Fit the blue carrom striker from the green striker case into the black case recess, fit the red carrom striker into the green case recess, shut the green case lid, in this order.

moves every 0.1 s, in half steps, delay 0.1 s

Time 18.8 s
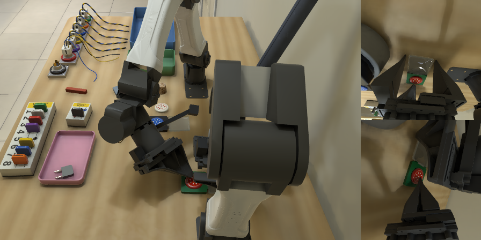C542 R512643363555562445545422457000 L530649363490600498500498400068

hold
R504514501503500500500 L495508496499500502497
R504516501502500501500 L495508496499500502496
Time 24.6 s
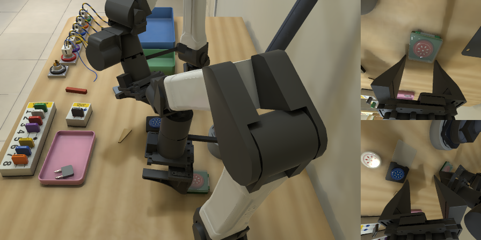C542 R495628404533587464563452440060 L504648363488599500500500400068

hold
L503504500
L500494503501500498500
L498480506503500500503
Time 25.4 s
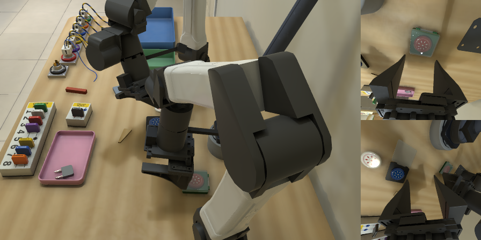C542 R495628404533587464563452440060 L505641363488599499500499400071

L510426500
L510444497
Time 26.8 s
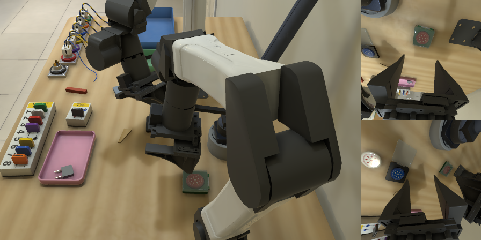C542 R495628404533587464563452440060 L507628363487599500500500400075

done
